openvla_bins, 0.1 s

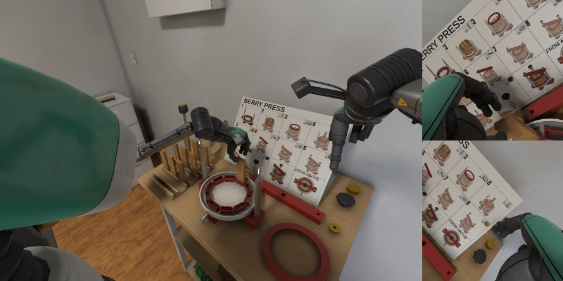R 286 22 444, 9 83 55, 48 -52 71, 96, tips 15 -12 123, 23 106 124, 6 106 125, -10 40 66, -21 39 60. L 95 50 653, 19 76 62, -68 56 -48, 27, tips 15 -26 124, 24 -68 125, 6 -68 125, -10 -39 64, -21 -39 59. Base. Camera 580, -10 -83 -54

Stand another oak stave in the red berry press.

128 128 128 128 128 128 255 128 128 128 128 128 128 128 128 128 128 128 128 128 128 128 119 117 135 128 128 128 73 128 128 128 128 128 128 128 128 128 128 127 128 128 128 128 128 128 128
